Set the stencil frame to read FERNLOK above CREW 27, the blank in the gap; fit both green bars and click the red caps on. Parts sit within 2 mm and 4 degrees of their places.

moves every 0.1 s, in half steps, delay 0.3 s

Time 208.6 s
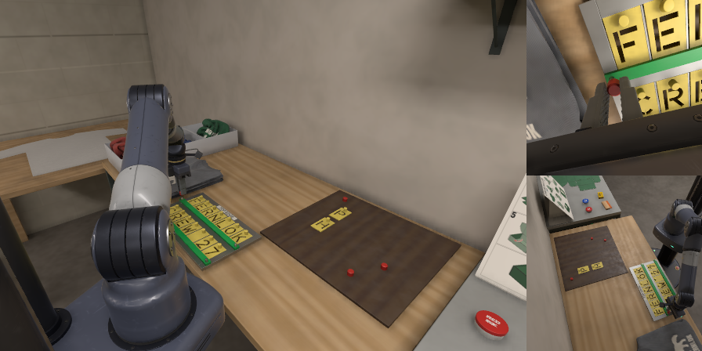C526 R413641501501600499565499424016e427539431

hold
hold
R503498498
R505498496
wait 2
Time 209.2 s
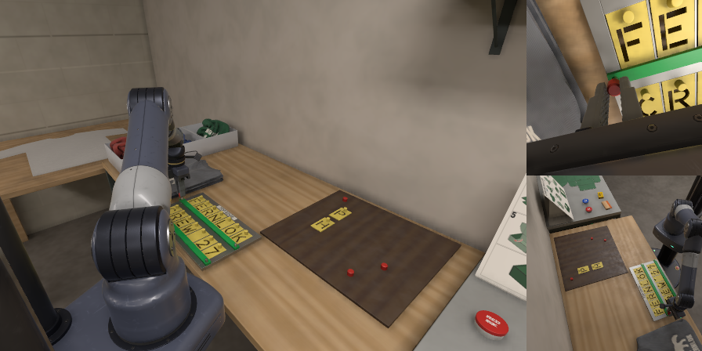C526 R413642501500600500565500424016e427539431

hold
R500502497
R500506497
R500506497
R502506499
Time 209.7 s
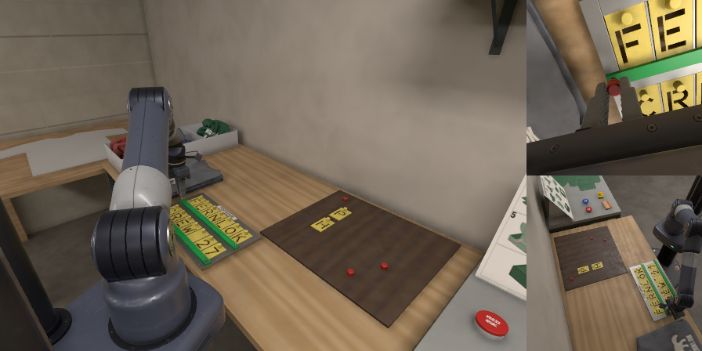C526 R413642501500600500565500424016e427539431

R502506499
R500508497
R502512496
R502514496
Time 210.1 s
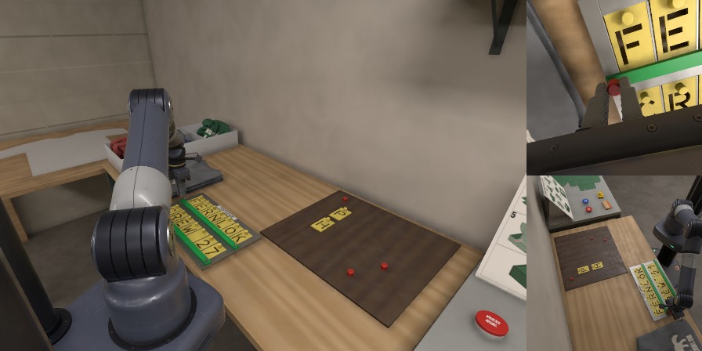C526 R413644501500600500565500424016e427540431

R502516496
R502522496
hold
hold
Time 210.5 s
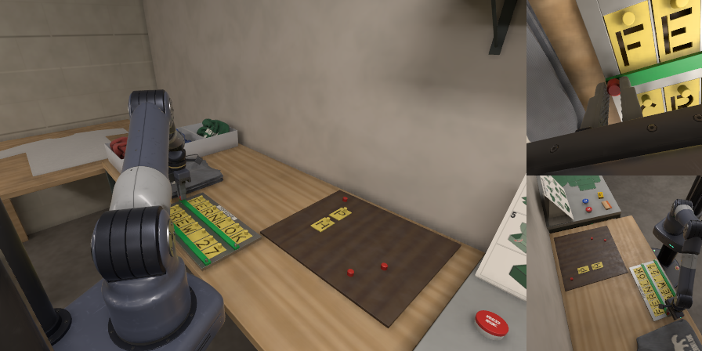C526 R413645501500600500565500424016e427541432

R502508496
R502496496
R502494496
hold
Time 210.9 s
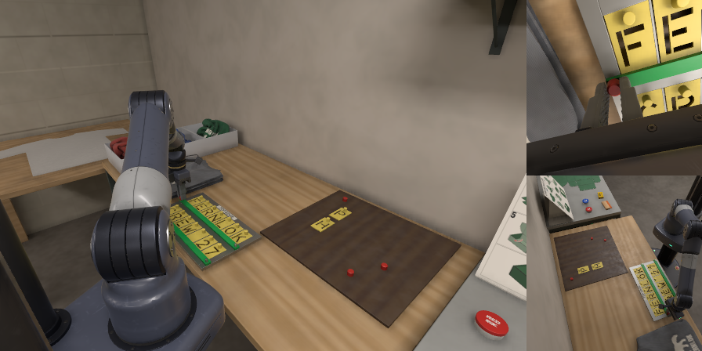C526 R413645501500600500565500424016e427541432

hold
R502494496500500500513
hold
hold
hold
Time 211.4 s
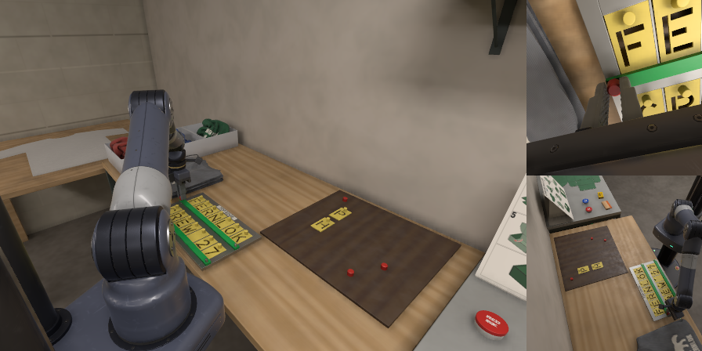C526 R413645501500600500565500424016e427541432

R502488499500500500506
R503468498
R524458486
R558462467
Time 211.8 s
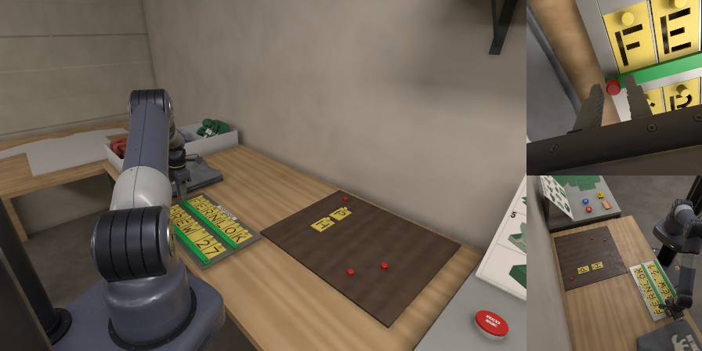C526 R413644501500600500565500424035e427540431

R581472453
R591482447
R596492447
R596496447
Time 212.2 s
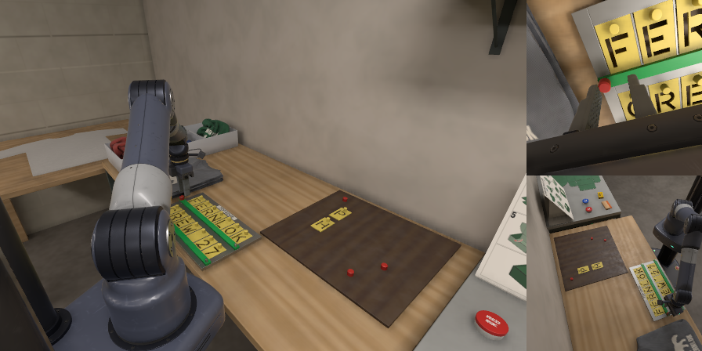C526 R422637497500600500565500424035e433530427

R594498445
R594498445
R593498446
R596498447
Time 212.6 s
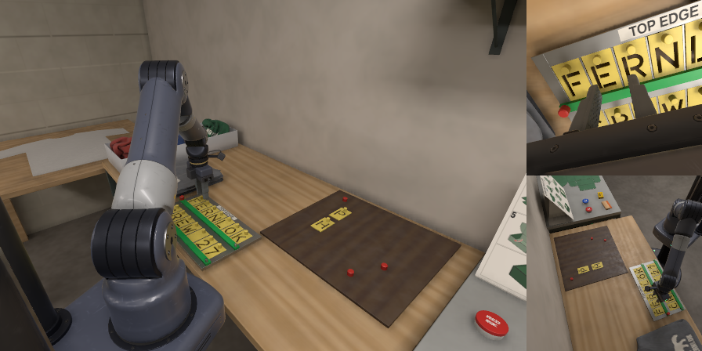C526 R443636485500600500565500424035e445521421

R594498448
R594498448
R594498445
R594498445
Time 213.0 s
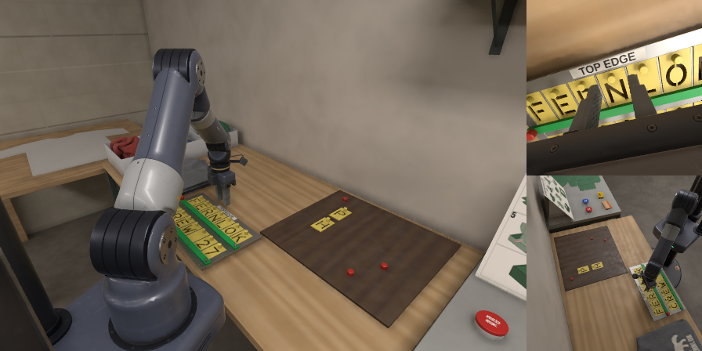C526 R464636474500600500565500424035e456516416

R594498445
R593498446
R596498447
R596498447
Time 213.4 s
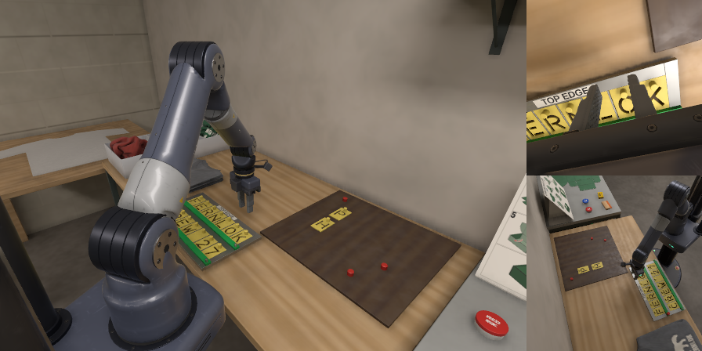C526 R485636462500600500565500424035e467513410

R594500448
R594500448
R593498446
R594498445
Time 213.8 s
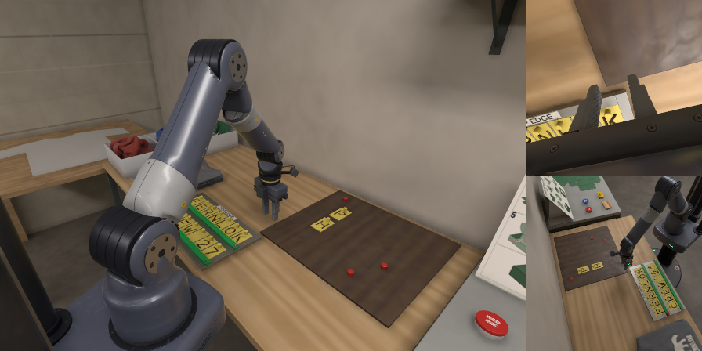C526 R506635451500600500565500424035e479513404

R593500446
R596500447500500500500
R594498448
R591498448
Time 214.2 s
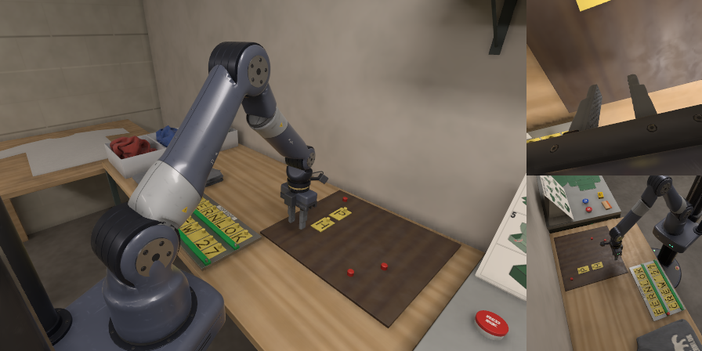C526 R527635440500600500565500424035e490515397

R591500448
R593500446
R593502446
R594504448
